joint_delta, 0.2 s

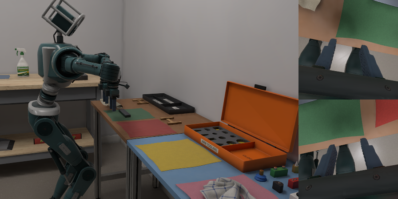R joints 87 65 -101 139 79 -81 -104, 293 -219 72, 0 1 -100, -2 -100 -1, 45. L joints 85 9 -97 114 82 -85 -75, 298 -34 73, 1 0 -100, -1 -100 0, 44. Torso joints 364. Base. Camera -182 -1872 526, 38 90 -23, 92 -39 3

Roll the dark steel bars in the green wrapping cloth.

R469502482493457522500500 L479491478486473515501500 B500500500
